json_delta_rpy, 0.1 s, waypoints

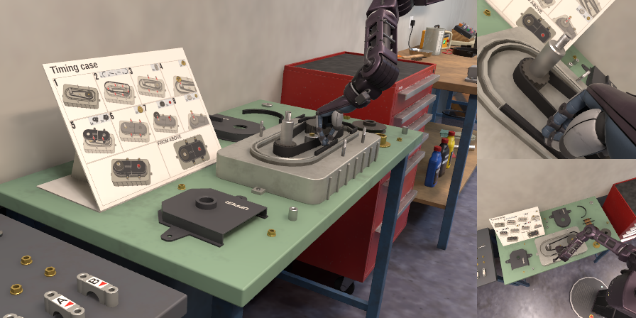R 523 -152 94, 1 0 -100, 72 -69 1, 0, tips 13 37 104, 20 42 105, 5 40 104, -8 33 50, -18 33 46. Base. Camera 1012 962 455, -23 -91 -33, -97 22 7

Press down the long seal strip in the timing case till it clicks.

{"arm": {"position": {"x": -1.1, "y": -3.2, "z": 7.2}, "rotation": {"roll": 0.2, "pitch": 0.2, "yaw": 0.0}, "thumb": {"thumb_x": 0.8, "thumb_y": 3.7, "thumb_z": -1.3}, "index": {"index_x": -0.2, "index_y": -0.1, "index_z": -0.6}, "middle": {"middle_x": 0.3, "middle_y": -0.1, "middle_z": -0.3}, "ring": {"ring_x": -0.5, "ring_y": 1.1, "ring_z": -1.3}, "little": {"little_x": 0.0, "little_y": 1.0, "little_z": -0.6}}, "base": {"forward": 0.3, "left": 0.0, "turn_left": 0.0}}
